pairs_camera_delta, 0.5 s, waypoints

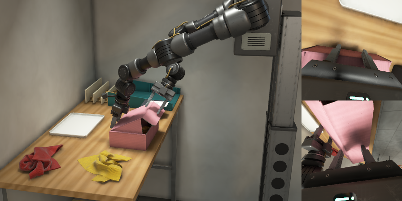R 10 38 1942, -52 85 -3, 85 52 -5, 55. L -174 109 1997, -27 84 47, 27 -40 87, 65. Base. Camera 828, 0 -95 -33

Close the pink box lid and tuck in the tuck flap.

R: position x=-30 y=+14 z=+14 rotation rx=-0.6 ry=+0.9 rz=-2.0 grip=-1 | L: position x=+1 y=+1 z=+0 rotation rx=+0.0 ry=-0.1 rz=-0.3 | base forward=+0 left=+0 turn_left=+0.0
